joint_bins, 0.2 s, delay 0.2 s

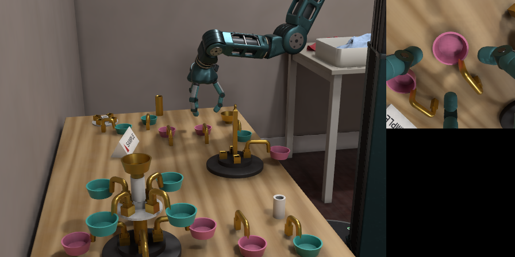R joints -28 20 79 -39 -90 -104, 490 143 90, 0 0 -100, -63 78 0, 72, tips 0 -45 152, 38 22 152, -38 22 152. Torso joints 766. Base. Camera 266 1739 598, 15 -93 -34, -99 -15 -2

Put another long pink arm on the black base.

128 128 126 128 130 129 125 128 128 128 128 128 128 128 128 128 131 128 128 128
